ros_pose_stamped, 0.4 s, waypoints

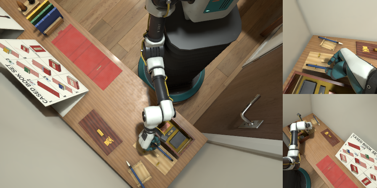R 533 -277 59, 39 44 -81, 51 -84 -20, 5, tips 15 32 124, 16 61 126, 7 43 73, -10 41 65, -22 40 58. Base. Camera 431 -329 1084, -16 3 -99, 17 99 0
pose: {position: {x: 0.5330, y: -0.2773, z: 0.0593}, orientation: {x: -0.924, y: -0.228, z: -0.254, w: 0.173}}
gripper: {position: 0.0050}
thumb: {thumb_x: 0.0151, thumb_y: 0.0321, thumb_z: 0.1242}
index: {index_x: 0.0156, index_y: 0.0613, index_z: 0.1257}
middle: {middle_x: 0.0065, middle_y: 0.0429, middle_z: 0.0728}
ring: {ring_x: -0.0099, ring_y: 0.0414, ring_z: 0.0650}
little: {little_x: -0.0218, little_y: 0.0396, little_z: 0.0585}
base: {forward: 0.0000, left: 0.0000, turn_left: 0.000}

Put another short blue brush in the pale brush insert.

pose: {position: {x: 0.6265, y: -0.3879, z: 0.0505}, orientation: {x: -0.931, y: -0.210, z: -0.287, w: 0.081}}
gripper: {position: 0.0129}
thumb: {thumb_x: 0.0151, thumb_y: 0.0272, thumb_z: 0.1242}
index: {index_x: 0.0146, index_y: 0.0667, index_z: 0.1255}
middle: {middle_x: 0.0065, middle_y: 0.0439, middle_z: 0.0745}
ring: {ring_x: -0.0099, ring_y: 0.0405, ring_z: 0.0654}
little: {little_x: -0.0213, little_y: 0.0396, little_z: 0.0592}
base: {forward: 0.0000, left: 0.0001, turn_left: 0.000}
